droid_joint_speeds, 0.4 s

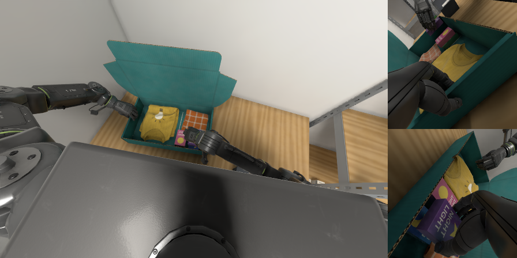R joints 17 21 -69 119 7 -70 -14, 329 48 892, 40 -16 -90, 16 98 -11, 51, tips 13 6 105, 18 69 105, 3 70 105, -10 71 102, -23 67 91. L joints 66 69 -110 71 -36 58 58, 388 408 865, 0 -4 -100, 4 100 -4, 5, tips 13 -32 104, 18 -49 105, 3 -49 104, -11 -48 103, -24 -47 92. Torso joints 844. Base. Camera 112 13 1491, 40 7 -91, 18 -98 0

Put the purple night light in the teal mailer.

[-0.01, 0.00, -0.01, -0.03, -0.01, 0.04, 0.00, 0.56, 0.000, 0.000, 0.000, 0.000, 0.000, 0.000, 0.000, 0.000, 0.000, 0.000, 0.000, 0.000, 0.000, 0.000, 0.000, 0.00, 0.00, 0.00, 0.00, 0.00, 0.00, 0.00, 1.00, 0.000, 0.000, 0.000, 0.000, 0.000, 0.000, 0.000, 0.000, 0.000, 0.000, 0.000, 0.000, 0.000, 0.000, 0.000, 0.000, 0.000, 0.000, 0.000]
